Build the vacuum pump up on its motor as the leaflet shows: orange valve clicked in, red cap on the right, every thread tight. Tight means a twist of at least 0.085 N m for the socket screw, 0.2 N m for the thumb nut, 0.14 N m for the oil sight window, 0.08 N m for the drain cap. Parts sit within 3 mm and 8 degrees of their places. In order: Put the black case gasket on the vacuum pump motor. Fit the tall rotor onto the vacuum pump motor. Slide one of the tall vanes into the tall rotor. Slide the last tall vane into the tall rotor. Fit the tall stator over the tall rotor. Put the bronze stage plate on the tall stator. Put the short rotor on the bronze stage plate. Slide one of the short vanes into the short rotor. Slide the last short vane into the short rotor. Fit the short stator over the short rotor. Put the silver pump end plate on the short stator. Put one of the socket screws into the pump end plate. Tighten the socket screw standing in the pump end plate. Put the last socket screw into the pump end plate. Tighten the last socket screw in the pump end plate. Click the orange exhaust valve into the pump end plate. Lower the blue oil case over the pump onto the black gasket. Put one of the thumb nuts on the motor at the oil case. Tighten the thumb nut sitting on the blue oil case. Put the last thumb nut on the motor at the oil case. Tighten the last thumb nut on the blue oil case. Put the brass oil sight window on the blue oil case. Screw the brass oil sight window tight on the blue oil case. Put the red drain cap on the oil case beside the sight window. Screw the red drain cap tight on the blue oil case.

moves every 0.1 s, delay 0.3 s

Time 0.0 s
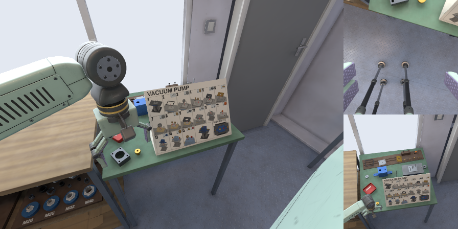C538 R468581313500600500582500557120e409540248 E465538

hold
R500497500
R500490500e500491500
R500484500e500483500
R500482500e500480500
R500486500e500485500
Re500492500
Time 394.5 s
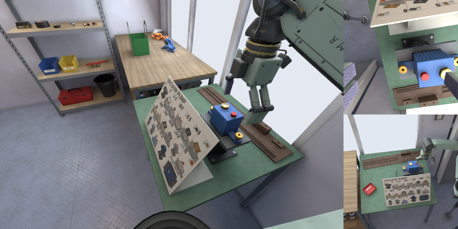C542 R547561327500600500480500598120e582540254 E500542

done
